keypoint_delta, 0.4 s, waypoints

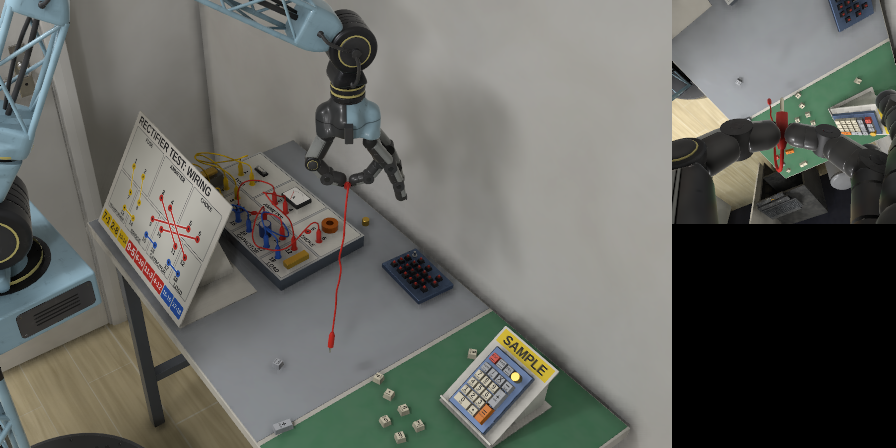R 29 964 1230, 2 100 -7, 100 -2 2, 3, tips 0 -16 159, 30 94 177, 0 11 161, -30 93 177. Base. Camera 1358, 0 65 76, 100 -1 0

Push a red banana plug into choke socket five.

R506522514505500499496501500t500511492i500500500m500486491r500500500 B500500500
